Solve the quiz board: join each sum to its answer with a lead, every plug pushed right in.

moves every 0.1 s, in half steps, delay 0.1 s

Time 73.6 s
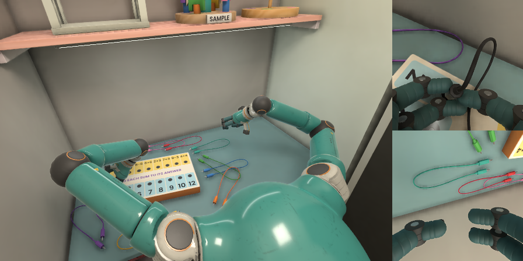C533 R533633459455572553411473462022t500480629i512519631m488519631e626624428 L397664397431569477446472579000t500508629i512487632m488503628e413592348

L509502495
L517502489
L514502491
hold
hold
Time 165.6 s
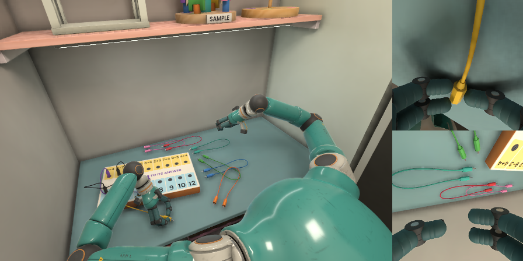C533 R525633457446572544421473446022t500480629i512519631m488519631e623624444 L464679369546586476525514596012t500515629i512487629m488486630e423640311

L500502500
L500500500
L500494500t500497499i500504500
L500484500t500496498m500503499
L500462500t500495498i500505499m500504499
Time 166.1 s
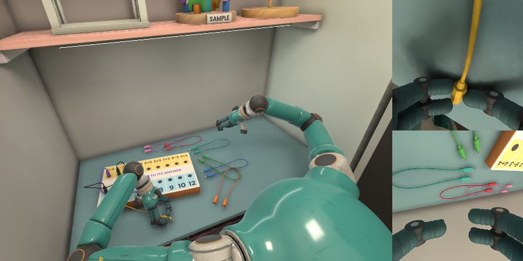C533 R525633457446572544420473446022t500480629i512519631m488519631e623624444 L464679369546585476525514596009t500514628i512488629m488488629e423640311

L500450500t500494497i500506497
L500464500t500493497i500507497m500503500
Lt500492496i500508496
Li500509496m500502500
Lt500492495
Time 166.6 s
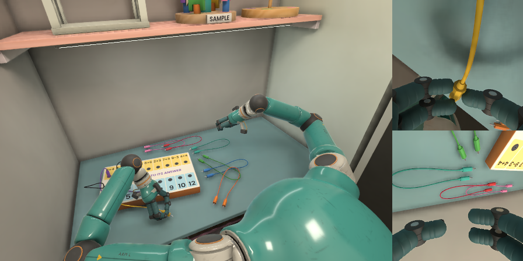C533 R525633457446572544421473446022t500480629i512519631m488519631e623624444 L464671369546586476525513596006t500513629i512488630m488492628e423637312

L502496501t500494496i500508496m500499501
L499478502499500502500t500495497i500507497m500498502
L493454503501498506500t500496498m500500501
L475422510506496520500m500500501e496450514
L458400518510496537500t500497498i500506497m500499501e495410516
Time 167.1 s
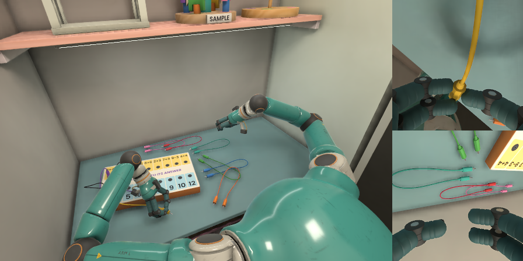C533 R525633457446572544420473446022t500480629i512519631m488519631e623624444 L464666370545586476525514596005t500513630i512488631m488493629e423634313

L438402527514494549500m500498501e500384512
Re500498500 L420416532516490557500t500498498i500505497e505390503
L408434536519490560500i500505498e509408496
L401448539522490562500m500498501e512426493
L395458542526490564500t500497498i500505498m500499501e510442488
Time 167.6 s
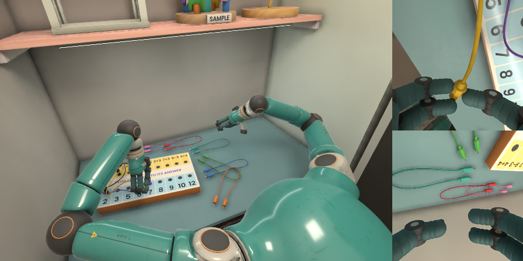C533 R525633457446572544420473446022t500480629i512519631m488519631e623624444 L444643377502600490512509599006t500513630i512489631m488492629e423608315

L395470542527490565500t500496497i500505497m500501500e506468487
L394478544530490564500t500495497e502486489
L394488544532492565500
L399498543535494565500
L409504539535494560500
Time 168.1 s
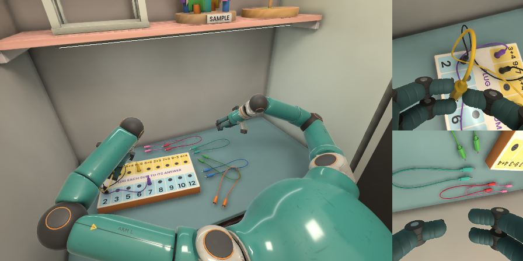C533 R525633457446572544421473446022t500480629i512519631m488519631e623624444 L417634388450586510502490599006t500513630i512489631m488492629e425600312

L437508528528498546500
L463510517518500531500
L486508508509500515500t500496498m500499500
L496504502t500497499m500499501
hold
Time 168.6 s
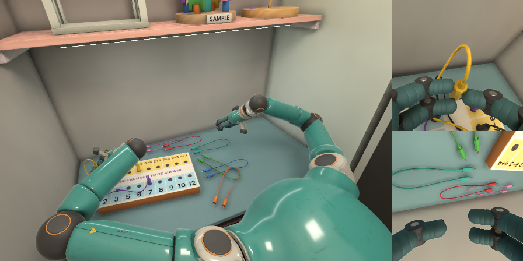C533 R525633457446572544421473446022t500480629i512519631m488519631e623624444 L398635396419554525508468595006t500513630i512489631m488492629e423605310

Lt500497498
hold
hold
hold
hold
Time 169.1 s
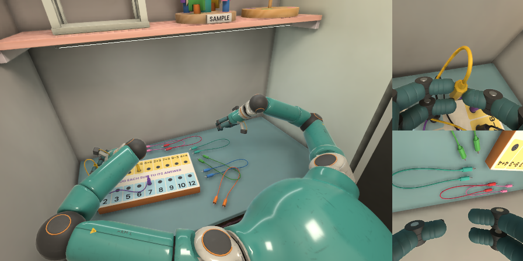C533 R525633457446572544421473446022t500480629i512519631m488519631e623624444 L398635396419553525508468594006t500513630i512489631m488492630e423605310

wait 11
L504500500
L522500507497500498500
L542502512493500496500
L548516514488500490500
L545534512484500485500
L526558507486500489500
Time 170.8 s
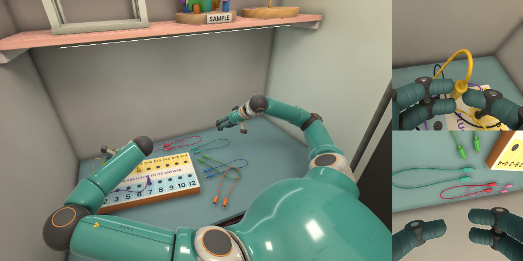C533 R525633457446572544420473446022t500480629i512519631m488519631e623624444 L405636398421558522507473596006t500514630i512489631m488492630e424605316

L508576503492500495500
L500584500
L500580500i500504498e497526505
L502564501e497518501
L501546498
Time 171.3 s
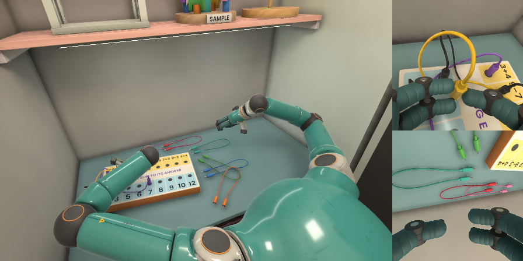C533 R525633457446572544421473446022t500480629i512519631m488519631e623624444 L408656399425563518505479598006t500514630i512489630m488492630e424612320

L501524498
L500508500
hold
hold
hold
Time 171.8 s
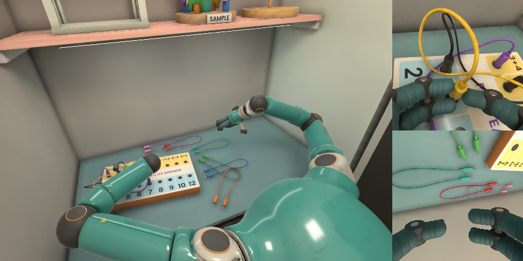C533 R525633457446572544421473446022t500480629i512519631m488519631e623624444 L409662399425563518506479598007t500514630i512489631m488491630e424614321

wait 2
L500502500
L500506500
L500508500
L500508500501500498500t500495497m500501499
L500508500499500494500t500492495i500508497m500504498
L500506500496500491500t500488493i500511495m500507496
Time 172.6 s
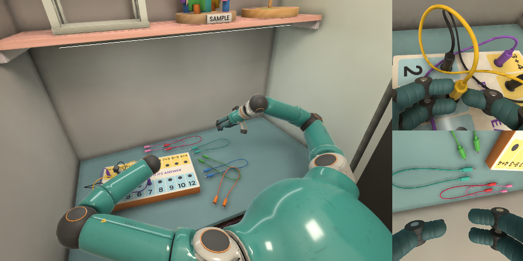C533 R525633457446572544421473446022t500480629i512519631m488519631e623624444 L409664399425564518505479598006t500513630i512489631m488492630e424615321

L500506500495500485500t500491495i500509496m500504498
L500506500492500479500
L499506502490500475500
L500506500491500473500t500491494i500511495m500501500
L498506499489500472500t500489493i500512494m500502499
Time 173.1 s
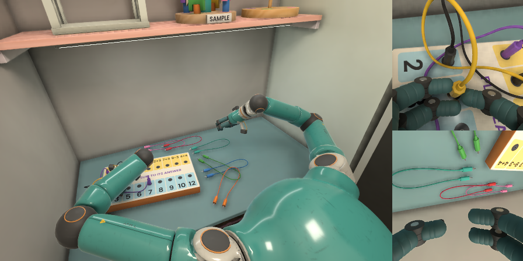C533 R525633457446572544421473446022t500480629i512519631m488519631e623624444 L409666399438577513502485599003t500512630i512488631m488497627e424613320

L498506499490500475500t500487492i500514493m500503499
L500506500494500484500t500486491i500515492m500504498
Lt500484489i500517491m500505497
Lt500483488i500519490m500505497
hold
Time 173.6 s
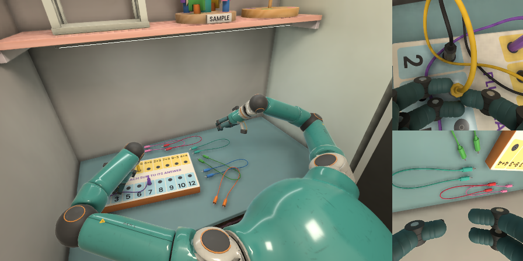C533 R525633457446572544421473446022t500480629i512519631m488519631e623624444 L409666399450586509500490599000t500511630i512487632m488500626e424613321

hold
L501506498497500498500t500483487i500520489m500504498
L500508500495500497500
L500514500
L501520498
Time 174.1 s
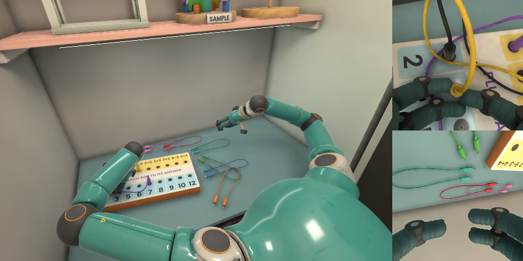C533 R525633457446572544421473446022t500480629i512519631m488519631e623624444 L409666399451587508500491600000t500511630i512487632m488501626e424613322

L501522498498500499500
L501524498
hold
Lt500484489i500518490m500503498
L502516497t500491494i500513493m500496501
L502512497t500506499i500497497m500484504
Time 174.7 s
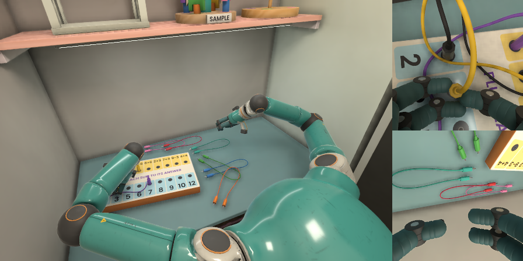C533 R525633457446572544421473446022t500480629i512519631m488519631e623624444 L409667400451587508500491600000t500510629i512487632m488502626e424613322

L502506497t500517502i500488498m500473505
L501496498t500520503i500486499m500478504
L500480500t500515502i500487500m500484501
L498474499502500504500t500506500i500494500m500492500
L499478494513500520500t500501500
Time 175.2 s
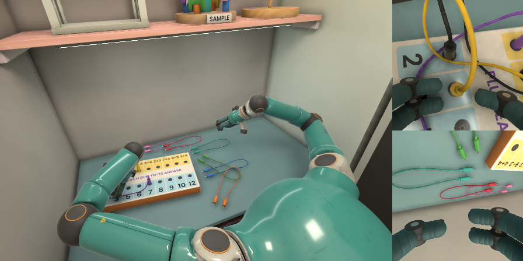C533 R525633457446572544421473446022t500480629i512519631m488519631e623624444 L409666399452587507500492600036t500529631i512474630m488476631e424613322

L499484490525502539500
L499486487529502547500t500499499
L498486489529502544500
L499492494521502527500
hold
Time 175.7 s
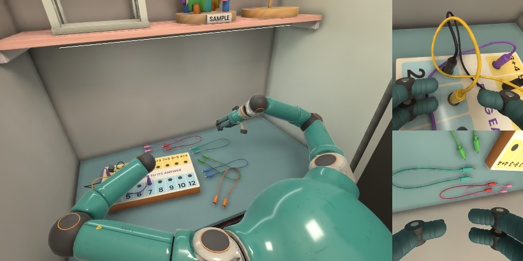C533 R525633457446572544421473446022t500480629i512519631m488519631e623624444 L408661397427564524507473596040t500529630i512472630m488472630e423613315

L500500500
hold
R502498501 L503496499
R506486506496498500500 L512482496
R511474516489494498500 L524462492
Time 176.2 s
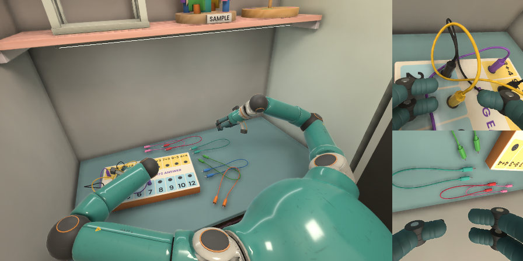C533 R526633457446572543421473445022t500480629i512519631m488519631e623624444 L408660397425561526509470595040t500529629i512472630m488472630e422614314

R526476538479486496500e502492497 L543432485e505466503
R537486557468480494500e520496494 L561410479
R544510566465478495500e518498495 L568400479
R543532563468480494500e509510496 L563408479501496498500t500496500i500504500m500504500e512452515
R529544544477486495500 L549444486520484487500t500495500i500505500m500505500
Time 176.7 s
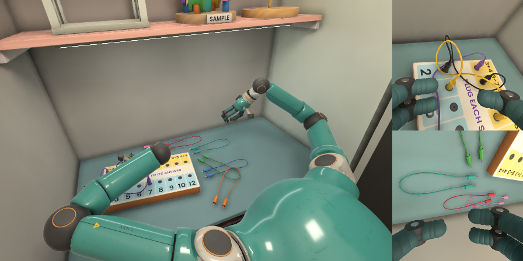C533 R534631470445582516428463442022t500480629i512519631m488519631e627622443 L423638392425560527509469595040t500529629i512472630m488472630e424605315

R514544523488492497500 L538480493541472474500m500505500
R503528507 L533500497549464467500t500497500i500505500m500505500
R500508500500500500500 L535502496548462466500t500498500i500505500m500505500
L543500496546460465500t500498500e503486502
L544500497543458466500t500497500e506482509
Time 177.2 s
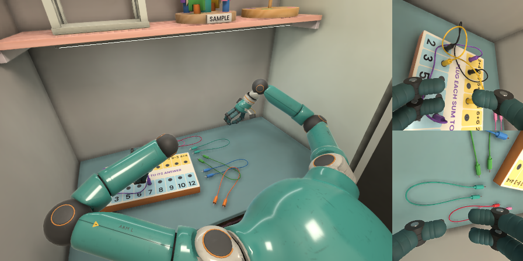C533 R537638474446584506430459441022t500480629i512519631m488519631e628626443 L433634390432567530476441577028t500524630i512479630m488479630e425602316

L546502499540456466500t500500499e506484513
L547504497540454464500t500496497i500504498m500505498e508486514
L550502496537452464500t500499500i500501500m500501500e509480515
R500500500 L552502497534450465500t500496499i500503499m500503499e511474519
L553502498533448467500t500500501i500498501m500498501e515468521
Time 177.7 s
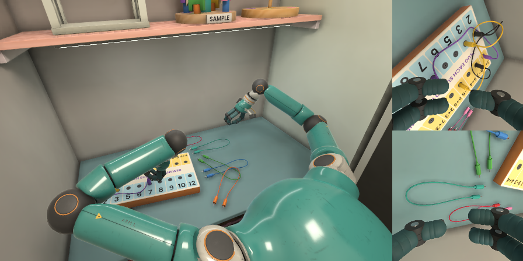C533 R537638474446584506430460441022t500480629i512519631m488519631e628626443 L448635389444577531428436526020t500520628i512483629m488483630e427597319

L553506498530446467500t500500501i500498501e516474527
L554506497528444468500e518472528
L554504497525444468500e518478531
L556506498524440470500e522474533
L556508498522438473500m500499500e525470535
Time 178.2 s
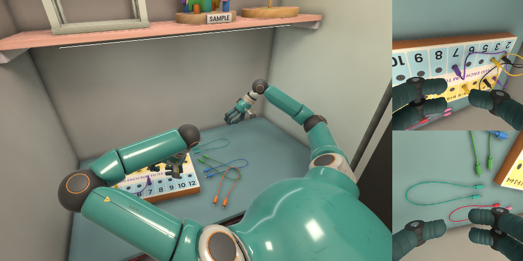C533 R537638474446584506430460441022t500480629i512519631m488519631e628625443 L463636388453585525413461469022t500520629i512481630m488482630e431590327

L556506498518438476500e527474539
L556508498515436476500
L556510498513436480500
L558510499512434481500
L556512498510432485500
